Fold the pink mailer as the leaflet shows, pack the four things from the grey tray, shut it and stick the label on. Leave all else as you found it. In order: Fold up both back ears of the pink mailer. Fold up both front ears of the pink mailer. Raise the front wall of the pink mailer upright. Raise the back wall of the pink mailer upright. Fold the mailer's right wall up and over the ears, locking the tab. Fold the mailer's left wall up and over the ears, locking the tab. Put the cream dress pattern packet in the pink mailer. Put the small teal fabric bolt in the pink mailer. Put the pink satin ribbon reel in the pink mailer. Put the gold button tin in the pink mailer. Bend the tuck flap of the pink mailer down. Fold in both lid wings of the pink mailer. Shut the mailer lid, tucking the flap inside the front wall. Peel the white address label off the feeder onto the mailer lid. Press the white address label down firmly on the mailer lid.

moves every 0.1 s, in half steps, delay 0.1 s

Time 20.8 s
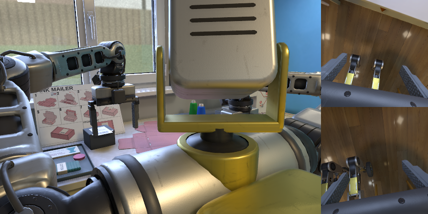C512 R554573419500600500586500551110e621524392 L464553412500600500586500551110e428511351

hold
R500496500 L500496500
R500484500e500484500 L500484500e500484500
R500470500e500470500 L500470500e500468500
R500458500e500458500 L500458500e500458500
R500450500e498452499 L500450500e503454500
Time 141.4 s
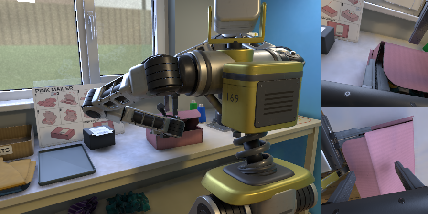C512 R507565510502600497465504594082e574486512 L490578506465523591593499536001e442540447

R502500501
hold
R500504503
R501516506 L499502502497500500500e498504493
R501526506 L499502502496502502514e498506490
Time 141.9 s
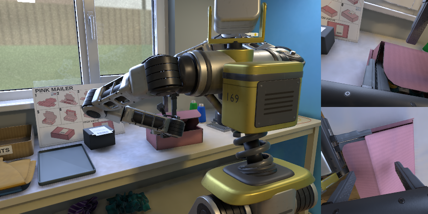C512 R506566510501600497465503594082e573487512 L490578506465523591593499536001e442540447

R500518503
hold
L500498500500500500500
L502498491
L511492468e499526479
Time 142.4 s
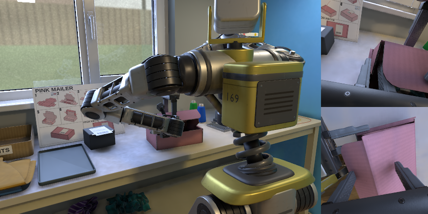C512 R506569511501600497465504594082e573489513 L490578506466523591594500535015e441540446

L505488453501500498500e488538452
L463492457503502493500e456504421
L432500476505508481500
L446504500512514463500
L475506518514518447497
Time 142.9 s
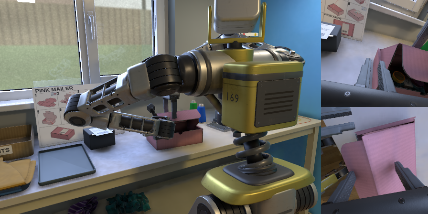C512 R506569511501600497465504594082e573489513 L482577497472524593594489531015e433541430

L489508527513522439500e472462439
L490510528510524436500
L490510528507524434500
L490508525500524439496
L495508516497518456500
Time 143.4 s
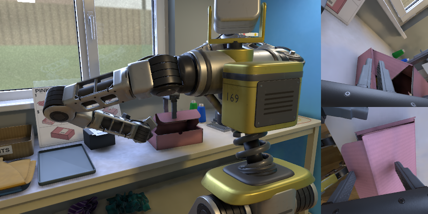C512 R506569511501600497465504594082e573489513 L478579504505521598576436510007e426532413

L498504509496510473500e499502482
L501502508497506482500e502514478
L502502510498506483500e508532468
L501504508498508483500e515546456
L498502506498508483500e520552449
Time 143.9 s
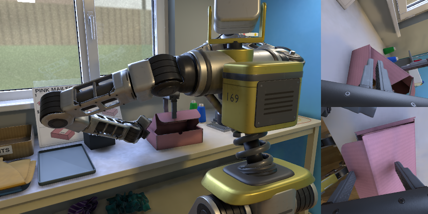C512 R506569511501600497465504594082e573489513 L478580507519521596559420505007e426535406

L497500507498506483500e524552458
L500502510497506482497e528554466
L503504518491512470500e534560473
L507506526487518456500
L513506531483520448500
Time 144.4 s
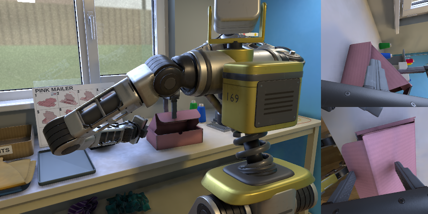C512 R506569511501600497465504594082e573489513 L478581511533520592540408506000e433550395

L521506535478522447500
L519506528483518461500
L512510514491508483500e500502526
L507516503498502496500e502504510
L503518500e503506503
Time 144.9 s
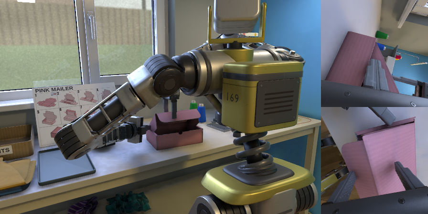C512 R506569511501600497465504594082e573489513 L482584517552517584509402515000e437556403

L501516498
hold
hold
hold
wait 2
R497502503
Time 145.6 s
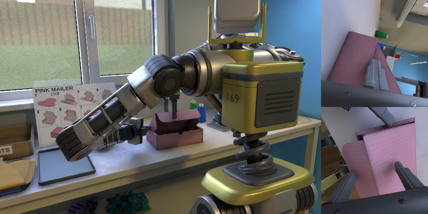C512 R506569511501600497465503594082e573489513 L482584517552516584508401513000e438557403

hold
hold
R500502503
R498510509
R497520513
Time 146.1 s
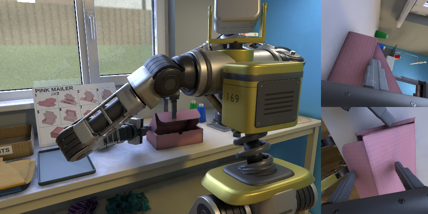C512 R506569511501600497465504594082e573489513 L482584517552516584508401513000e438557403

R497524513
R497524510500500500497
R496524512504500501500
R496524512510500503492
R496520512513500506500
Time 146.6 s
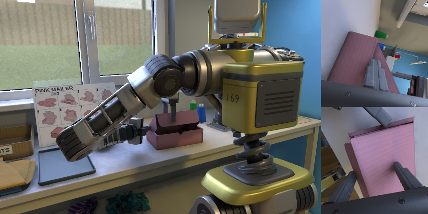C512 R506574514501600498465503594079e572493514 L482584517552516584508401513000e438557403

R498516509518500507495e496482492
R498518506522500508500e492476488
R499518504522498508500e490478487
R500520503521500509500
R500522500521500509500
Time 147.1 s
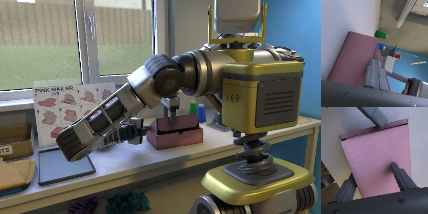C512 R505579515495599514465485592068e570489511 L482584517552516584508401513000e438558403

R503520497519500505500
R503518497512500502506e490502497
R503514493491500495500
R503512490472500490518
R507514482463500486500
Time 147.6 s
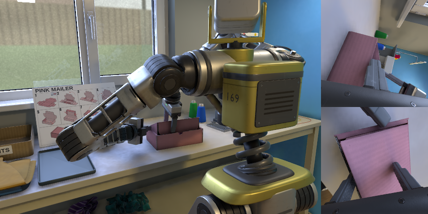C512 R505582514491597525466474590075e568488510 L482584517552516584508401513000e438557403

R508514481464500487500 L498510499
R507520482472500490500 L488496496
R504522488484500495500 L473480489496496502512e475464490
R504522495493500497500 L442482477492488494500e474458469
R503518497 L415494462490482484511e480460451
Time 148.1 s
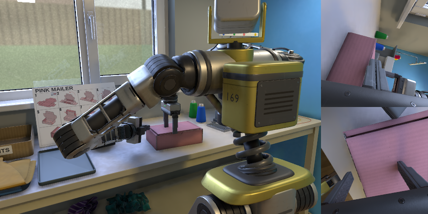C512 R507586511500600500465500594093e570497514 L480582516551517584508401515012e435554402

L401504457489478478500e485460445
L400506458489476478506e489458450
L401504457489480481500e489456456
L401504457493486487500e492460463
L403506455495492493500e493462471
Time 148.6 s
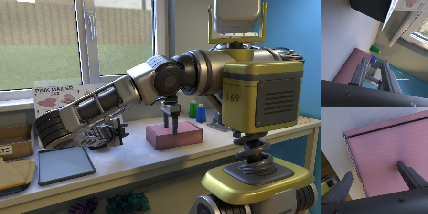C512 R507587511500600501465499594092e570498514 L455582504537518591488404524029e431542389

L404506454497496497500
L404504454
L410504456
L444504473
hold
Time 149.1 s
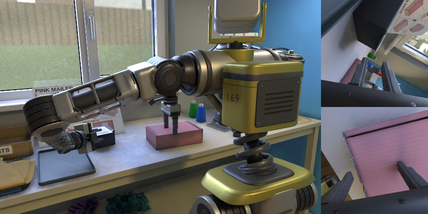C512 R507587511500600501465499594092e570498514 L429583491534519592484405526029e429533384

L499502502
hold
R503512497 L501502506
R503502497 L504502524507500503500
R503488497 L507504542514500508497
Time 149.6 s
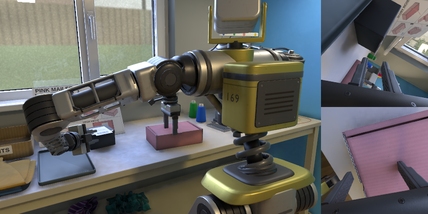C512 R507587511500600501465499594093e570498514 L426583490534519592484405526029e429533384

R501468498e504484498 L508506550515500510500
R502454504497500500469e510474498 L508504547514500508500
R508458532e517484504 L505502529508500506488
R517466562500500500460e528494510 L502500510503500503474
R520470577500500500469e525498510 L500498500
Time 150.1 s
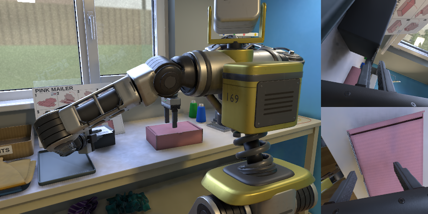C512 R508579513500600499465501594062e573494514 L428584501533511594491402515014e431544390

R520472577501500498460
R520472577503502500469
R519474572
R511484544
hold
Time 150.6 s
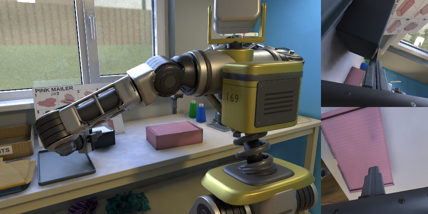C512 R513571534500600500465500594000e579494517 L428584502533511594491401514000e431544390

hold
R501502498
L500498500
R499500502500498500500 L500486500
L501470498
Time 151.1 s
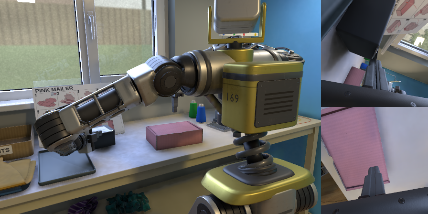C512 R513570536500600500465500594000e580494517 L428584502533511594491401514000e431544390

L507442501
R500500500 L519424502
L556442507498504499500
L594472511497508497500
L613490516498508499500
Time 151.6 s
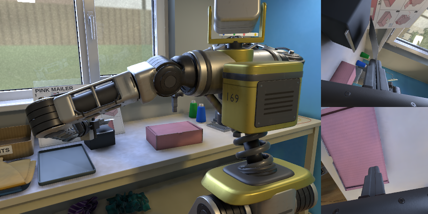C512 R513570536500600500465500594000e579495517 L434570502534511593491402515000e429535386

L616498516498508499500
L617502514498508499500
L617500514498508499500
L618502515498508499500
L616500516497508500500
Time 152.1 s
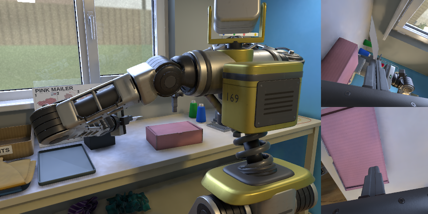C512 R513570536500600500465500594000e579495517 L466569507541512590491402518000e430541389

L616502516496510499500
L616502516497510497500
L617502514498508499500
L615504513497508500500
L602520513497508500500
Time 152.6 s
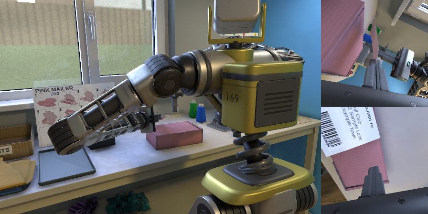C512 R513570536500600500465500594000e579495517 L498569511548514586491403521000e435553402

L584534511498506499500
L549528506498504499500
L517510501
hold
hold
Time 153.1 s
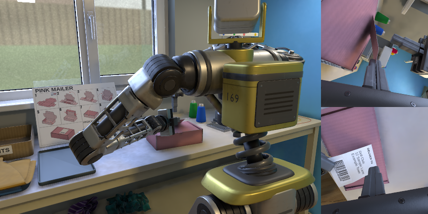C512 R513570536500600500465500594000e579494517 L516574514552515584492403522000e443564410

hold
hold
R501500498
hold
hold
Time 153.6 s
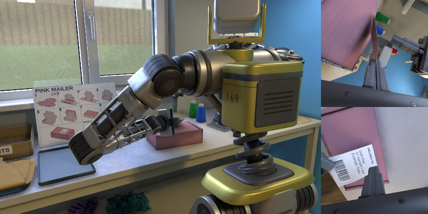C512 R513570536500600500465500594000e579494517 L516574513552515584492403523000e443564410

hold
R497512500 L498504509
R494524501 L499508514500498500500
R493536499 L501514508
R496542499e487516500 L503520500
R498546499 L502524494
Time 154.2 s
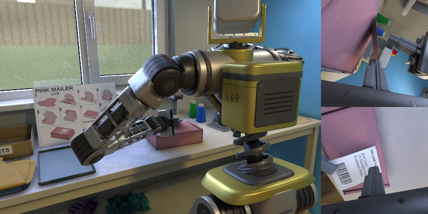C512 R512575536500600500465501594000e578497517 L516576515552515584492403523000e444565411

R498546499 L502524491
R500538500 L503520493
R500528500 L503512497
R500516500
R500508500 L500500500500500500513
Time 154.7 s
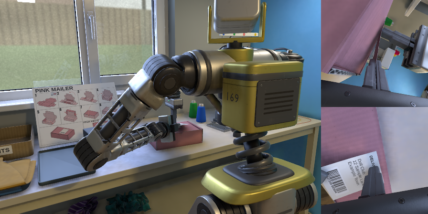C512 R512586536500600500465500594000e576503518 L516581514552515584492403523000e447567408

L501498498
L495496496
L475498483
L458502469500500500494
L454512468
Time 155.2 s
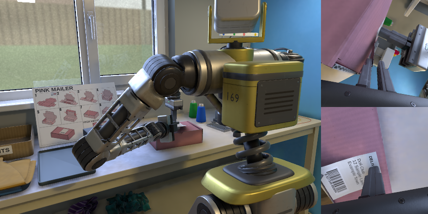C512 R512586536500600500465500594000e576503518 L514581512552515584492403522013e445566406

L462520477500502500495
L478528490
R500504500 L491532498
R501504496 L499524502
R504504488
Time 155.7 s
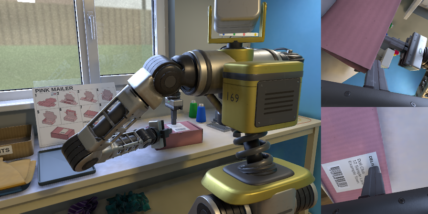C512 R512586536500600500465500594000e576503518 L506585507553514584492403521000e443563399

R511504473
R517504457
R520506447e516476500
R521506445e514474498
R523504446e514476498
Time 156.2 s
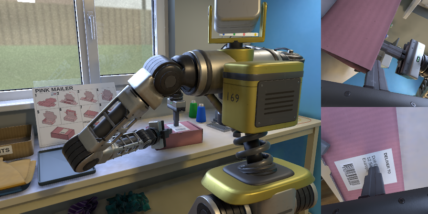C512 R515586527500600500465500594000e579499518 L506585507553513584492402521000e443563399

R523504446
R521504455 L497522500
R522504469
R532504489
R541504507
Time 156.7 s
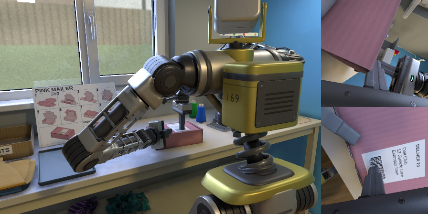C512 R521587515500600500465500594000e582495518 L506585507553513584492402521000e443563399

R530502524
R507502536
R487502551e492510501
R477502567e484514500
R474500571
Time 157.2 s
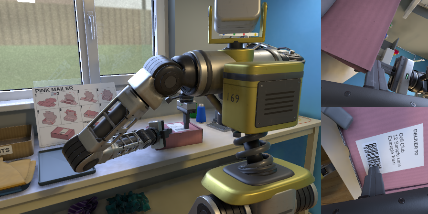C512 R525587521500600499465501594000e587495519 L506585507553513584492402520000e443563399

R477500571
R476500565
R478502557
R478502534
R477502510
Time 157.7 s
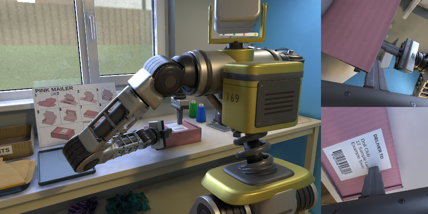C512 R519586537500600499464501593000e582502519 L506585507553513584492402520000e443563399

R463502491e469502491
R449502480e453502485
R443502478
R449502480
R473504479
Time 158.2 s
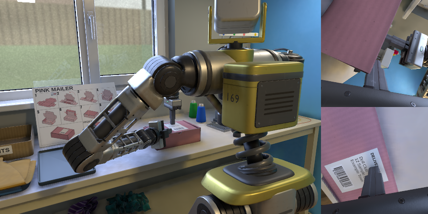C512 R509586536501600500465500594000e572504516 L506585507553513584492402520000e443564399

R497504472 L500522497
R512504456
R521504442
R526504436e519470502
R526504436e513472500
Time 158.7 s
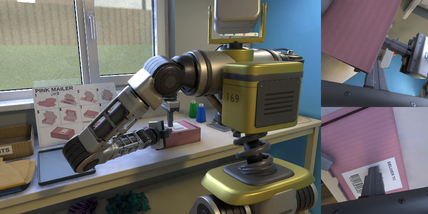C512 R508586526500600500465500594000e572501516 L506585507553513584492402520000e443564399

R523504439e511476499
R521504448e507480498
R512504469
hold
hold
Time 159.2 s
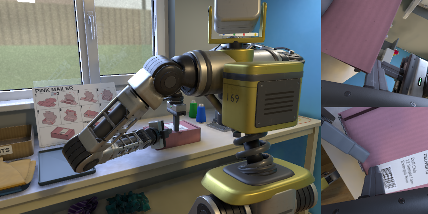C512 R514587511500600500465500594000e575495516 L506585507553513584492402520000e443563399

R500502500
R500500500 L498520499
R500486500 L498506499
R499470502500500500516 L498490499496498499516
R499454502 L498466499
R505444504500500500540 L499458494497500500532
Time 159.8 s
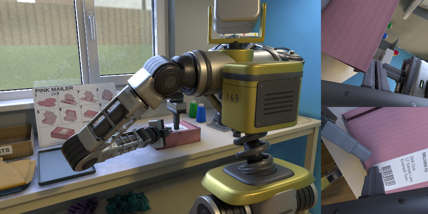C512 R514584511500600500465500594000e576493516 L506582507552513584491403521015e442562400

R529440515500500500531 L491444485
R554438528500500500539e566458501 L481448469500500500532
R568438534e577458500 L477448461500500500500
R568438534500500500532e579466497 L477450461500500500532
R568438534e579474494 L478450464
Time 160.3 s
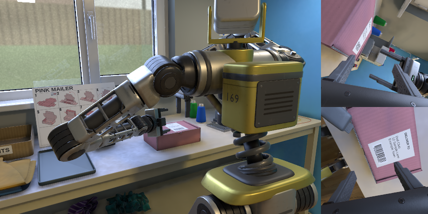C512 R523567516500600500465500594079e590484516 L502569501552515584492403522078e435552395

R565442531e572480491 L479454465
R539466518 L486470479
R513490506
hold
hold
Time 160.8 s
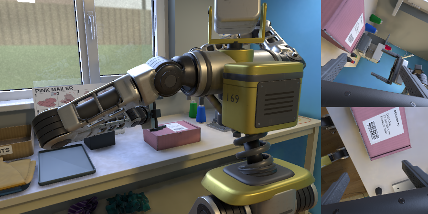C512 R536556522500600500464500593110e604479514 L498560494552515584491403523109e431542388

hold
hold
hold
hold
hold
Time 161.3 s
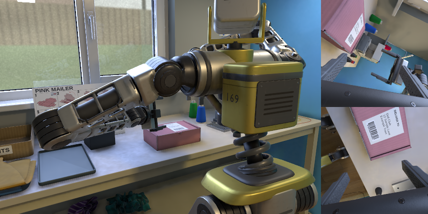C512 R536556522500600500465500593110e604479514 L498560494552515584491403522109e431543388

hold
hold
hold
hold
hold
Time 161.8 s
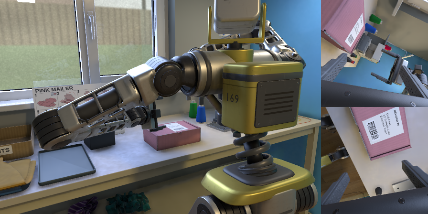C512 R536556522500600500465500594110e604479514 L498560494552515584491403522109e431543388

done
